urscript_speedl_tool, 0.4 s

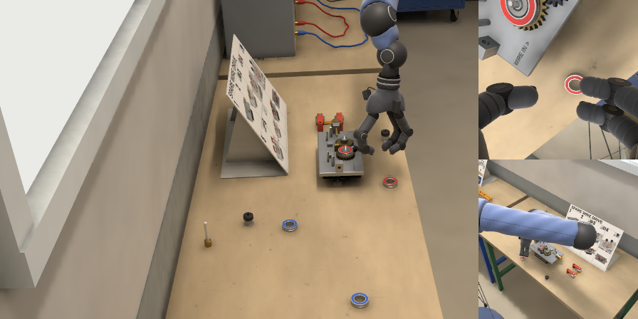R 288 1032 1664, -14 96 -23, 86 23 46, 42, tips 0 -33 158, 15 31 160, -15 32 160. Base. Camera 1124, -4 52 85, 100 8 0

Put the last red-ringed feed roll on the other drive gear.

speedl(in_tool([-0.058, 0.042, 0.066, -0.52, 0.21, -0.41]), a=5)
rq_move(185)
set_thumb([0.000, 0.000, 0.000])
set_index([0.000, 0.000, 0.000])
set_middle([0.000, 0.000, 0.000])
set_base([0.000, 0.000, -0.004])
